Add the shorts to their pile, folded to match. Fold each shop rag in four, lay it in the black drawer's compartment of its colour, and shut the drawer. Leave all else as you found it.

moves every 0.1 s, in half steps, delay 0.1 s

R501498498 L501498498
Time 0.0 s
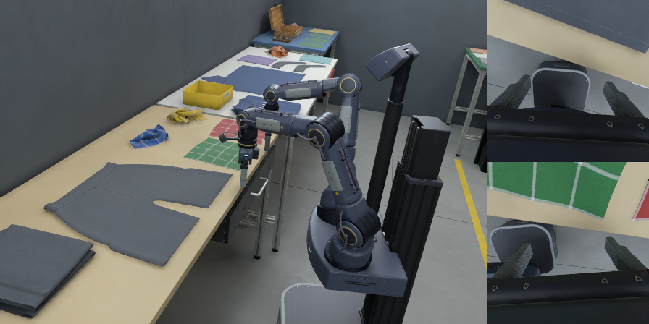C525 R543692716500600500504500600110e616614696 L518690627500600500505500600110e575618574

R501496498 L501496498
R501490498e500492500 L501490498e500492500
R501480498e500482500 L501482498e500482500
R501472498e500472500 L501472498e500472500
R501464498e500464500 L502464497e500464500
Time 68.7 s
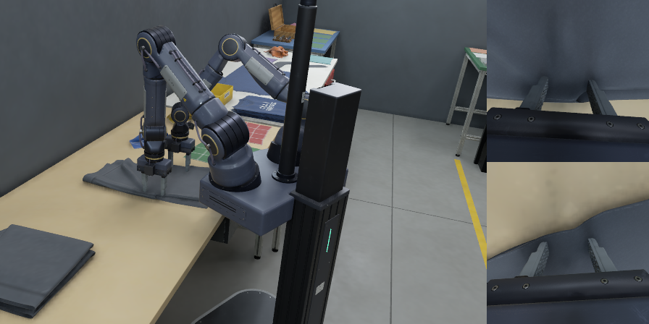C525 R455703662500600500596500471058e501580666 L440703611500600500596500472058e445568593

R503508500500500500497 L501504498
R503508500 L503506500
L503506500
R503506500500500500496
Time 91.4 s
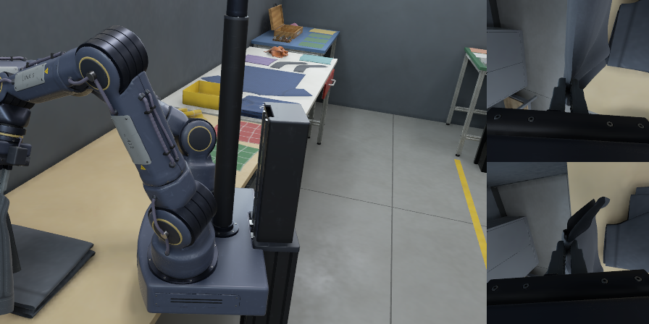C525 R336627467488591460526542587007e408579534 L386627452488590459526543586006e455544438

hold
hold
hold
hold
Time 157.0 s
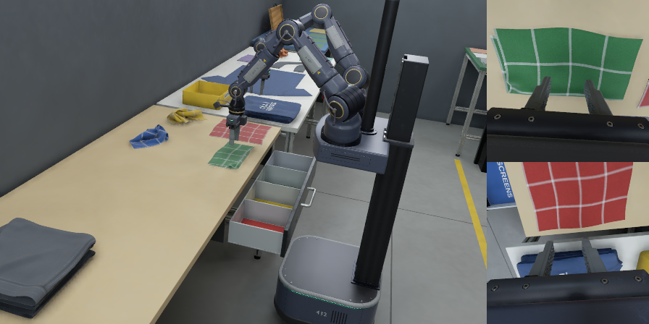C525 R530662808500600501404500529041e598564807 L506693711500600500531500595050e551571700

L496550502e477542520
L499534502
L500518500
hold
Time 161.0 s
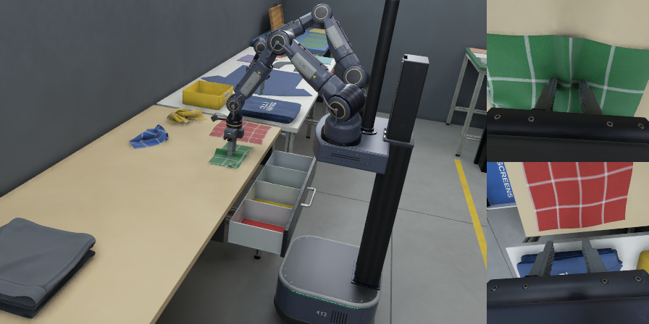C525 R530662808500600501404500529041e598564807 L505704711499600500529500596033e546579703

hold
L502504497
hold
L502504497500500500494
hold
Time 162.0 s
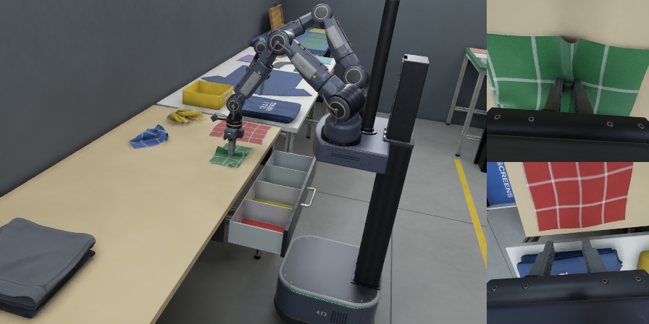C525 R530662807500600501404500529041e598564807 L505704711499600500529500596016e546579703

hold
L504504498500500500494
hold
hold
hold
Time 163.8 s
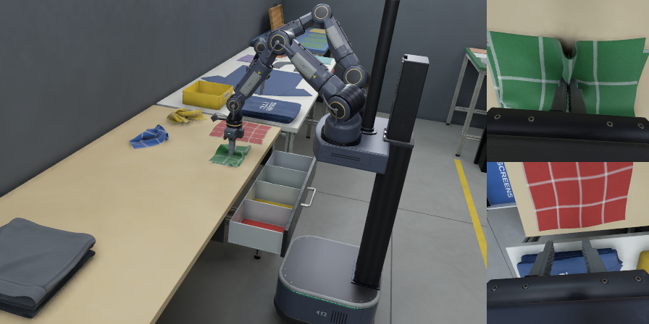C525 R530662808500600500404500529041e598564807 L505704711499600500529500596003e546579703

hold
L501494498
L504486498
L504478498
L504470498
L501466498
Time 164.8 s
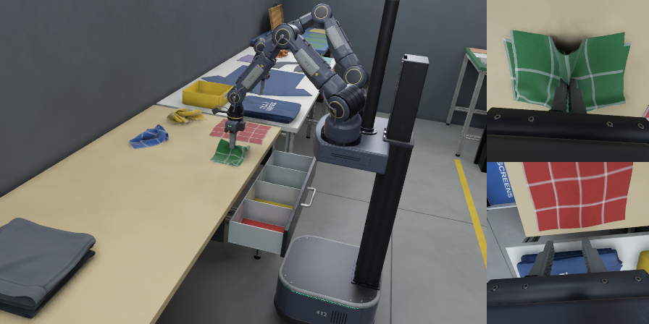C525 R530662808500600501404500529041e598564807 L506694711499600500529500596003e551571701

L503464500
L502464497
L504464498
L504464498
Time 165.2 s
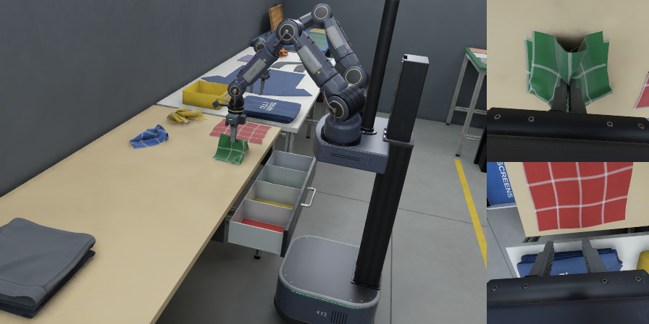C525 R530662808500600501404500529041e598564807 L506688711500600500529500596003e554567699

L504462498
L502462497498500499500
L502464497
L503466500
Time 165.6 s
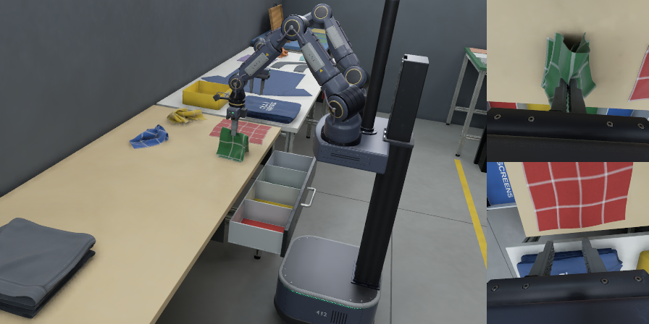C525 R530662807500600501404500529041e598564807 L507679711500600500529500596003e558562697

L504470498
L503476500
L502482497
L501490498
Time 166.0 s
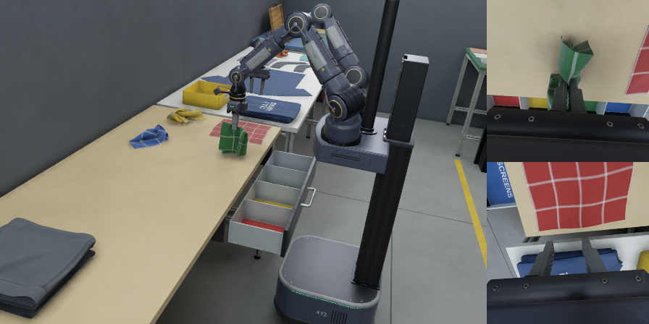C525 R530662808500600501404500529041e598564807 L507674711500600500529500596003e560560696

hold
hold
hold
hold
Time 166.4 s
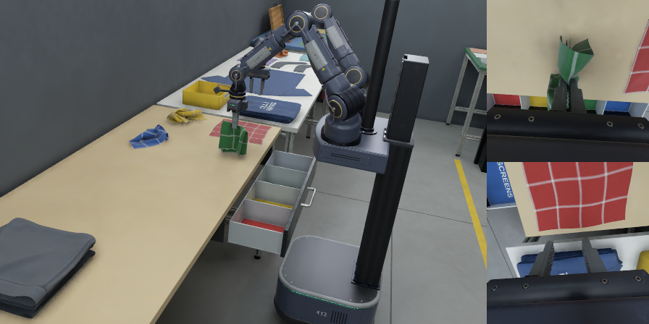C525 R530662808500600501404500529041e598564807 L507673711500600500529500596003e561559696

hold
hold
hold
hold
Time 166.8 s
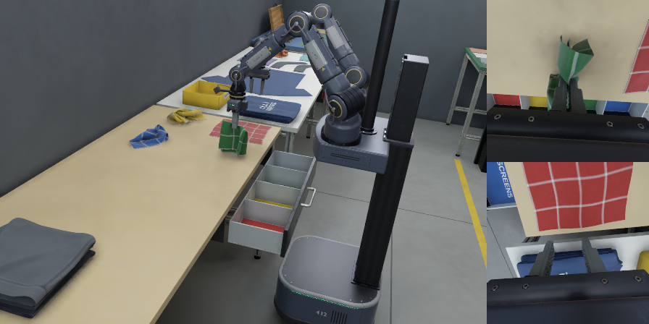C525 R530662808500600501404500529041e598564807 L507673711500600500529500596003e561559696

hold
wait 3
L514498496
L523496493
L536494490
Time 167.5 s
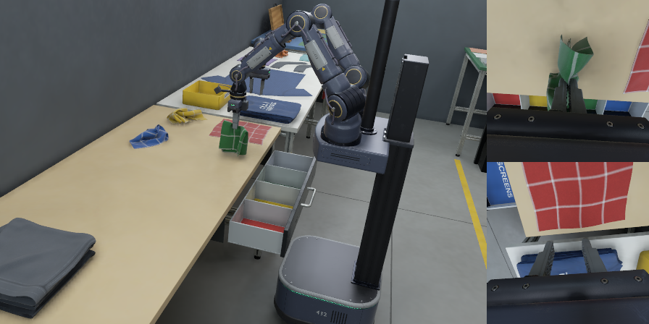C525 R530662808500600501404500529041e598564807 L508673710500600500529500596003e561559696

L541496489
L546496490
L547496489
L547494489e527482495
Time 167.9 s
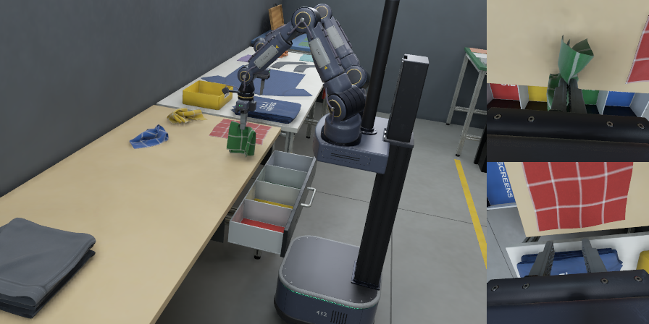C525 R530662808500600500404500529041e598564807 L518672708500600500529500596003e567554694

L550496488500498500500e529482495
L550496488e526482493
L550496488e526482490
L548498487e523484490
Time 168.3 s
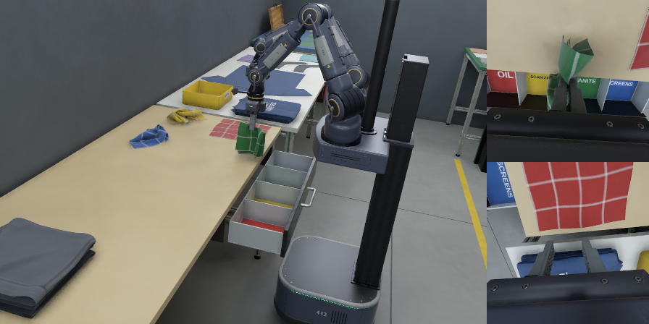C525 R530662808500600500404500529041e598564807 L528671706500600500528500596003e573550692

L547502489e521488493
L547508489e517490495
L546514490e511494499
L546518490e507496501
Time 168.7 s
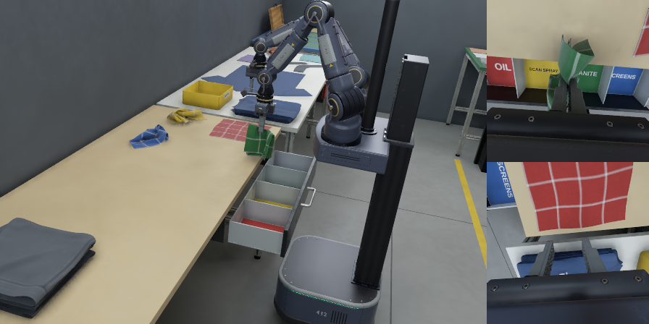C525 R530662808500600500404500529041e598564807 L536673704500600500528500596003e576548691

L546520490e503498502
L544520489e502500504
L544520489e501502506
L544520489e498502506
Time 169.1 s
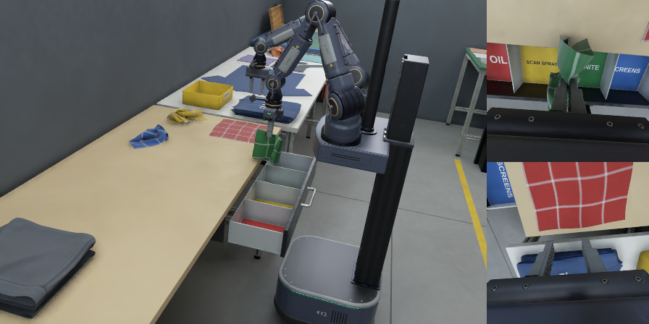C525 R530662808500600501404500529041e598564807 L545677703500600500528500596003e577548691

L544522489e495504506
L543524491e492506507
L540524491e488508509
L532528492e479514514
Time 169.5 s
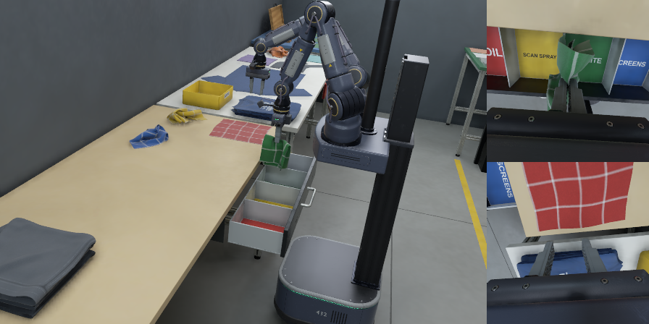C525 R530662808500600501404500529041e598564807 L554683701500600500528500596003e576549693

L522534495
L512542497
L507544498
L502546497
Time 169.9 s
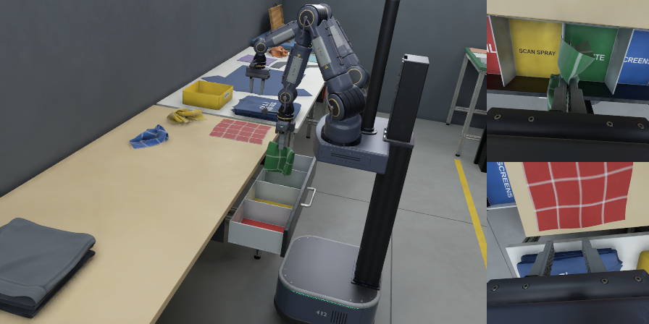C525 R530662808500600501404500529041e598564807 L557690700500600500528500596003e571553696

L501548498499500502500
L501548498
L500548500
L501548498
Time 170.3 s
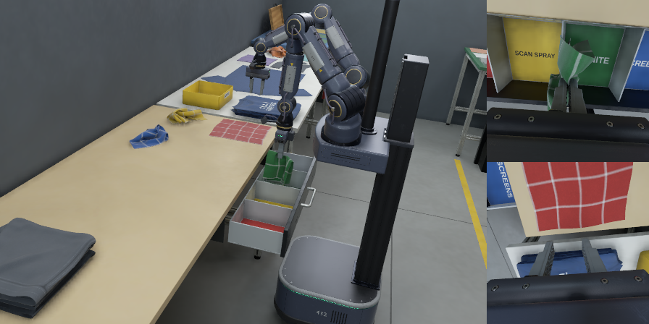C525 R530662808500600501404500529041e598564807 L557700700500600499529501596003e561562701

L501548498499500502500
L501548498
L501546498
L500546500
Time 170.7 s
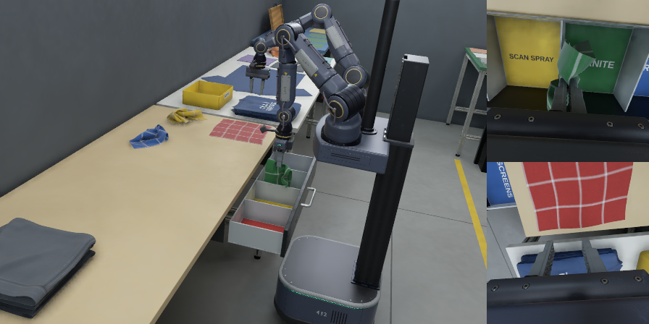C525 R530662808500600501404500529041e598564807 L557711700499600498528502596003e551575705

L502544504497500500500
L505542509493500502500
L508536516492500504500
L508528522490500503500
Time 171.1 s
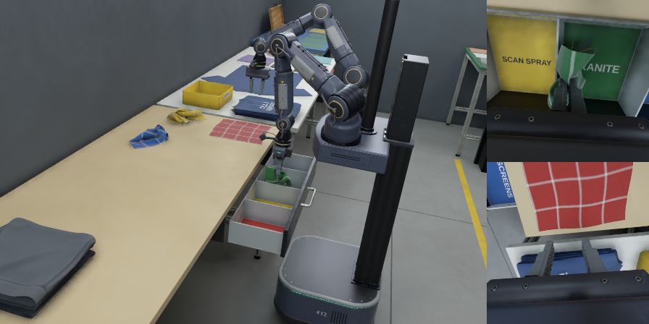C525 R530662807500600501404500529041e598564807 L558719702498600495528505596003e549582710

L510522523490500503500
L509516520492500504500
L509512517492500504500
hold
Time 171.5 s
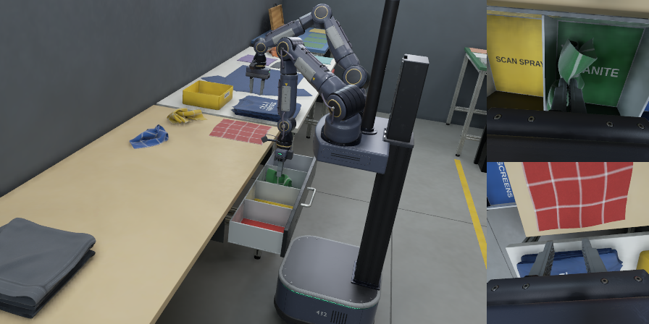C525 R530662808500600501404500529041e598564807 L560724706496599488528512595003e557588723

hold
hold
L501500498
hold
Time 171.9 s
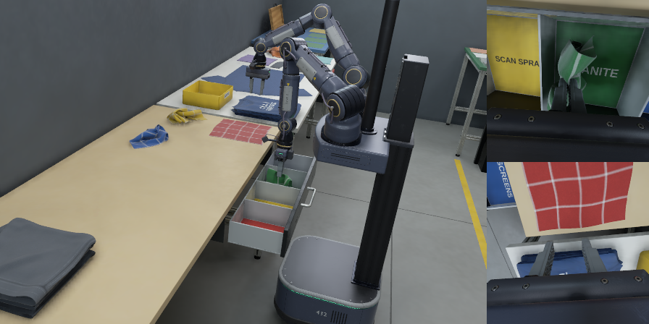C525 R530662808500600500404500529041e598564807 L560724707496599487528514595003e561589727

hold
hold
hold
hold
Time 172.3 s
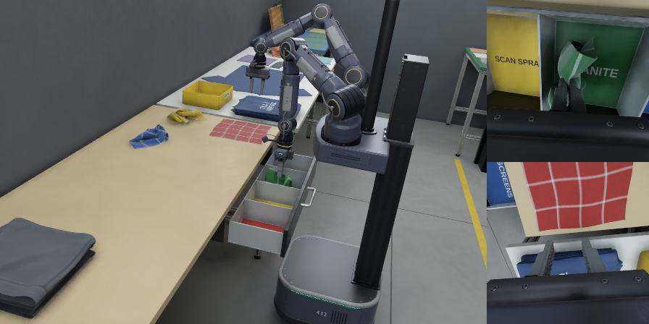C525 R530662808500600500404500529041e598564807 L560724707496599487528514595003e561589727

hold
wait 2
L503500502
L505500507499500502500
L506500512497500500500
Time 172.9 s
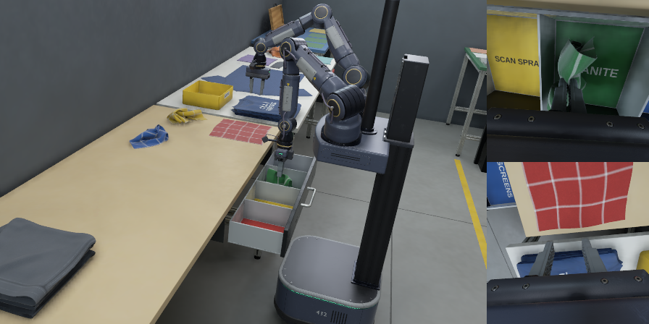C525 R530662808500600500404500529041e598564807 L560724707496599487528514595003e561589727

L506498515496500502500
L508498519496500502500
L511500519496500502500
L508500519494500501500
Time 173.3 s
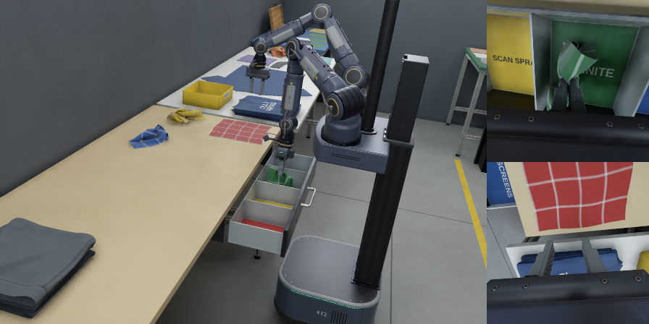C525 R530662808500600500404500529041e598564807 L561724711495599484528516595003e568589732

L508500519
L506500518497500500500
L509504515496500502500
L506508515496500502500
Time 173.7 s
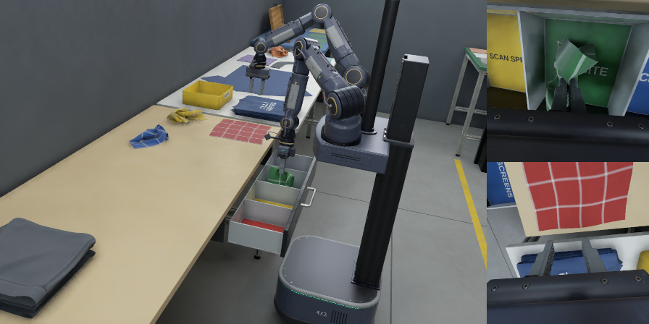C525 R530662808500600500404500529041e598564807 L563724715495598481528519594003e576590737

L507510513494500501500
L506512512494500501500
L507514511493500502500
L507514511
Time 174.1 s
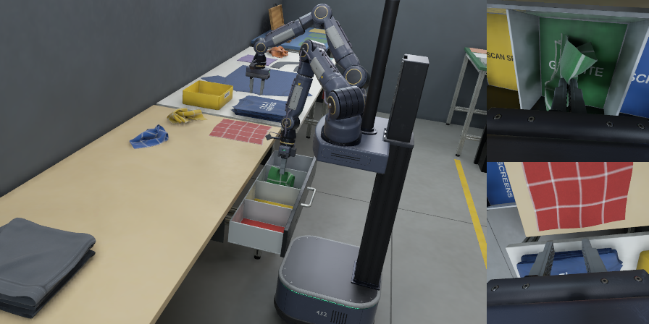C525 R530662808500600500404500529041e598564807 L564727718494597478528523593003e584594741

L505512509496500502500
L504510508
L503508505497500500500
hold
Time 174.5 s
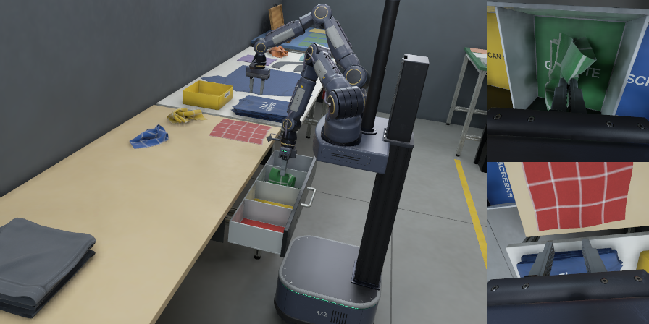C525 R530662808500600500404500529041e598564807 L565730721493596475528526592003e590598745

L501500498499500502500
hold
hold
hold
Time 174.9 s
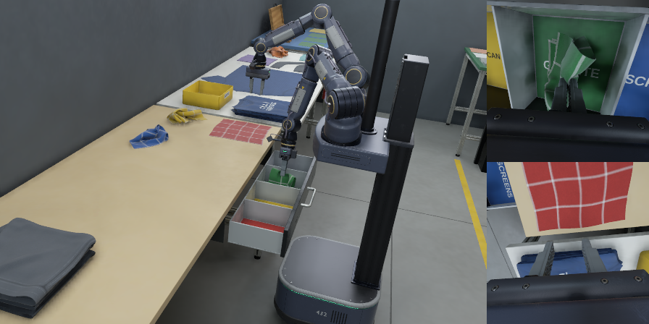C525 R530662808500600500404500529041e598564807 L565730721492596474527527592003e591599745

L501500498
L502504501
L503508502
L503510502501500498500
L502510504503500500500
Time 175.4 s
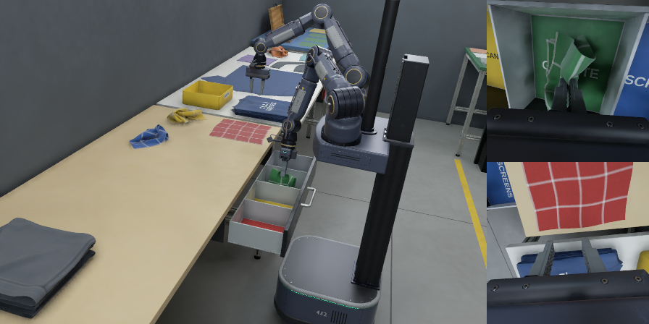C525 R530662808500600500404500529041e598564807 L565731721492596474527527592003e591600745

L502510504
L502510504
L503510502501500498500
L503510502
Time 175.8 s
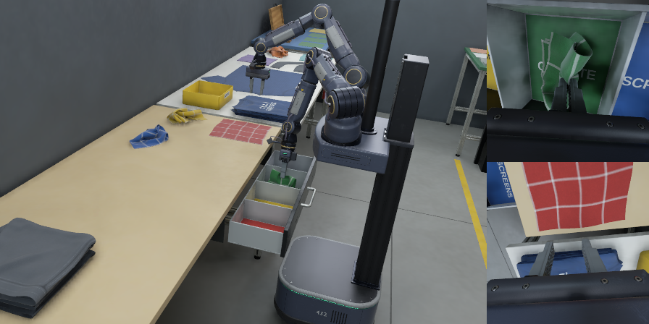C525 R530662808500600500404500529041e598564807 L566734723493597475528526593003e590602746

L502510504503500500500
L503510505
L503510502
L503510502
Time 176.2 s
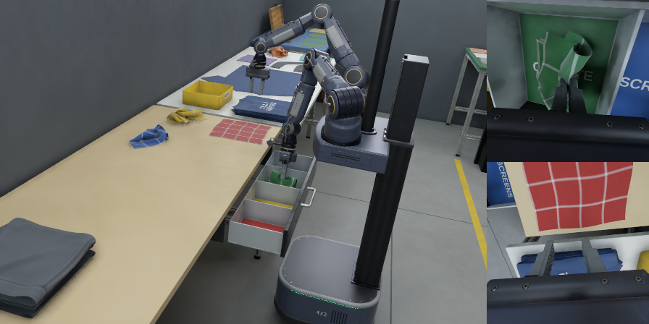C525 R530662808500600500404500529041e598564807 L566736724493597476528525593003e589604746

L503510502503500500500
L503510502
L500510503503500500500
L500512503504500498500
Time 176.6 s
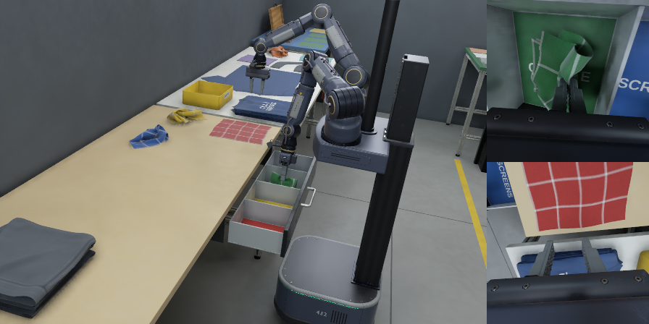C525 R530662808500600500404500529041e598564807 L566738725493597477528523593003e588605746

L502512501506500499500
L502510501506500499500
L503510502506500499500
L502512501504500498500
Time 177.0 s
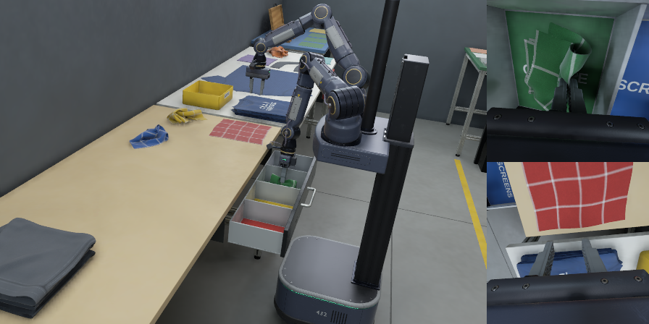C525 R530662808500600500404500529041e598564807 L567741725494598481528520594003e583607745

L502512501504500498500
L503510500504500498500
L503510500506500499500
L501508498
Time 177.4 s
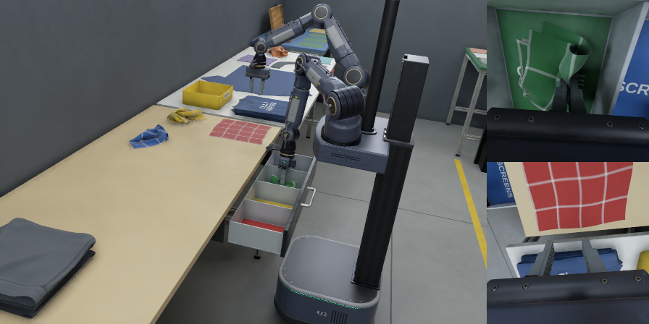C525 R530662808500600500404500529041e598564807 L567743726495599484528517595003e579608744

L501506498503500500500
hold
hold
hold
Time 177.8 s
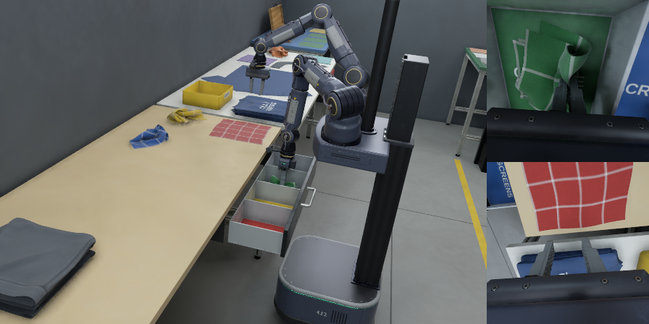C525 R530662808500600500404500529041e598564807 L567744726496599485528515595003e577609743

L500498500
L502498501
L502500504503500500500
L502500504506500499500
L502500504507500498500
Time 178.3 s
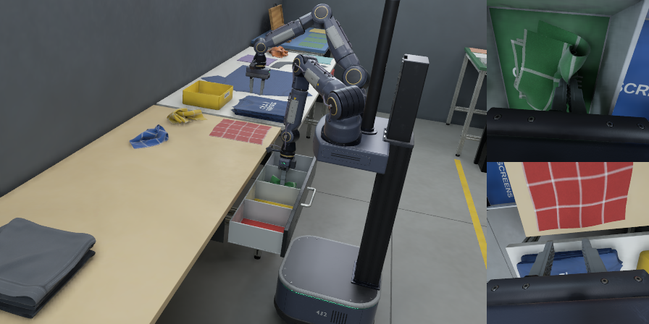C525 R530662808500600500404500529041e598564807 L567744727496599486528514595003e577609743

L503500505507500498500
L505500507507500498500
L502500507506500499500
L501500506504500498500
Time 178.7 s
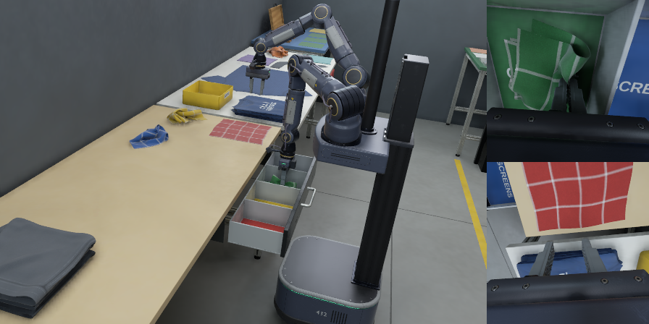C525 R530662808500600500404500529041e598564807 L567744728497600491528509595003e571608740

L502500504504500498500
L503498502
hold
hold
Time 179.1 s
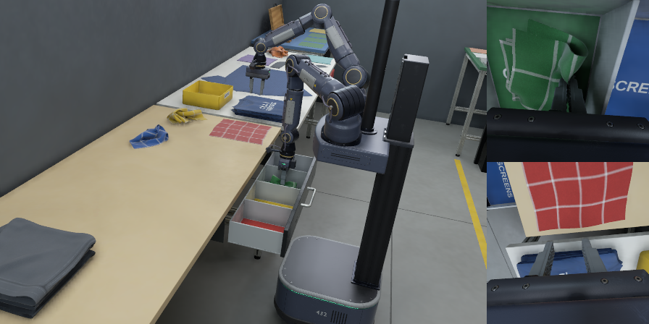C525 R530662808500600500404500529041e598564807 L568744729498600493529507596003e570608739

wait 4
L501500498500500500511
hold
hold
hold
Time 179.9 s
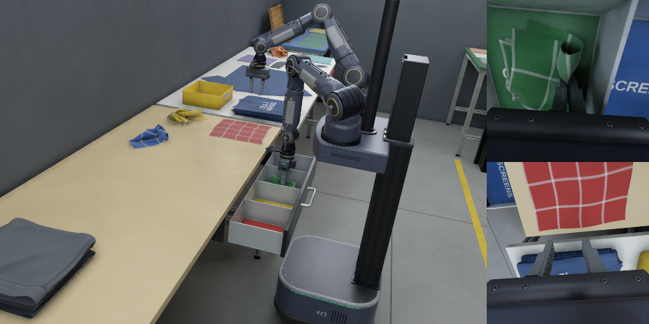C525 R530662808500600500404500529041e598564807 L568744729498600493529508596003e570608739

hold
hold
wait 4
L502490501504500501500
L502482504506500499500
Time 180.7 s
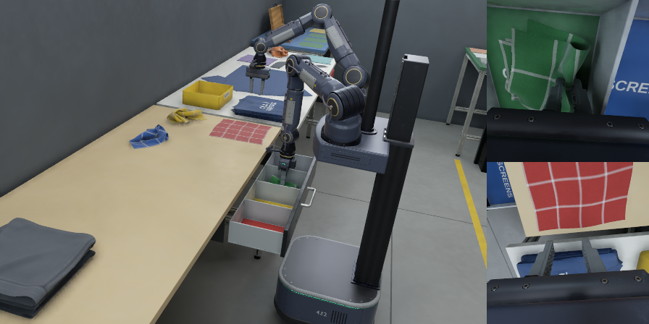C525 R530662808500600500404500529041e598564807 L568744729498600493528508596014e570608739

L503474505507500498500
L503468505506500499500
L502464501
L500460497
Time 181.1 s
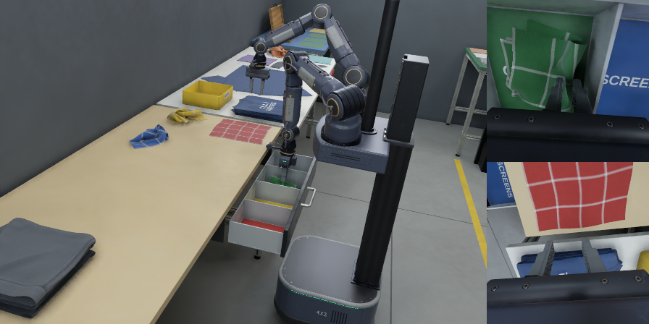C525 R530662808500600500404500529041e598564807 L568739731499600497528503596014e567601736

L498460496
L498462493501500498506
L497462490
L496462486501500498511
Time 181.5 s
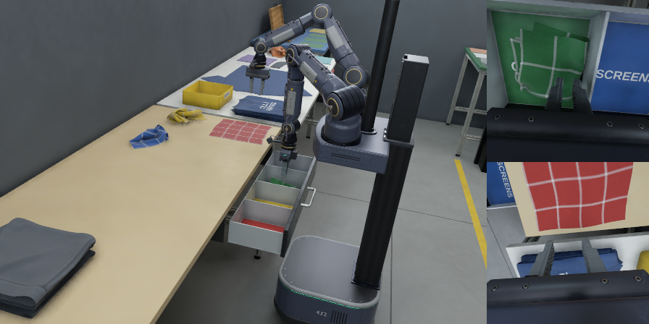C525 R530662808500600500404500529041e598564807 L568732730499600497528503596014e568595734

L496462486
L494462485502500501514
L496464486
L494464485503500500505
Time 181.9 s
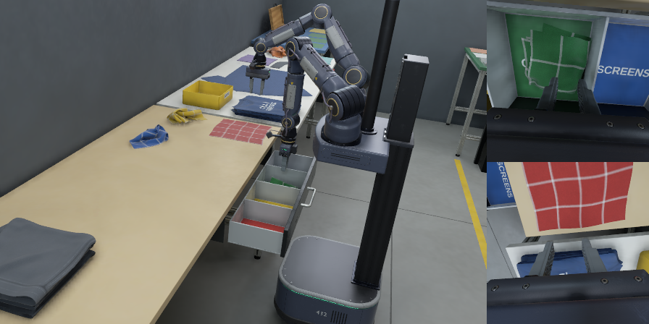C525 R530662808500600500404500529041e598564807 L566723727499600498529502596029e567585729

L494462485
L494462485501500498505
L496462486
L496464486500498500503
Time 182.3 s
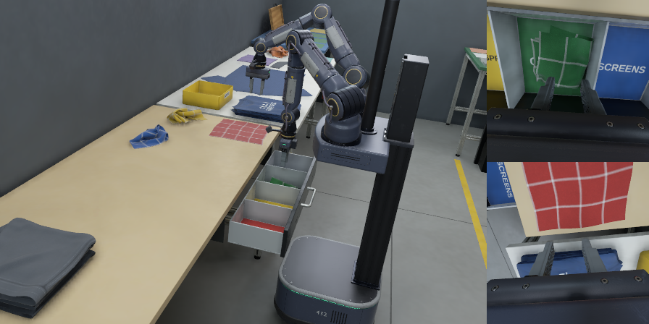C525 R530662808500600500404500529041e598564807 L565717725500600500529501596039e566580725

L496468486
L496470489502500501500
L497474490
L499480492
